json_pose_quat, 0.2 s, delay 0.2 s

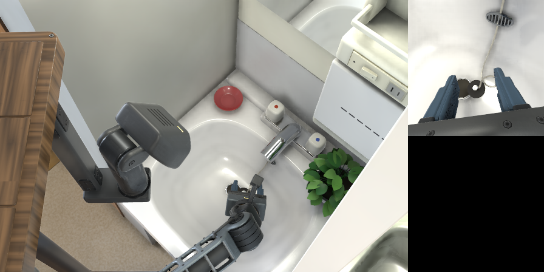R 627 396 699, 10 71 -70, 99 -16 -2, 54. Camera 551 -43 1930, -3 44 -90, 100 -1 -3
{"arm": {"position": [0.627, 0.396, 0.699], "rotation": [0.258, -0.707, -0.593, -0.287], "gripper": 0.054}}

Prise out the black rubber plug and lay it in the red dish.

{"arm": {"position": [0.629, 0.395, 0.698], "rotation": [0.253, -0.708, -0.591, -0.292]}}
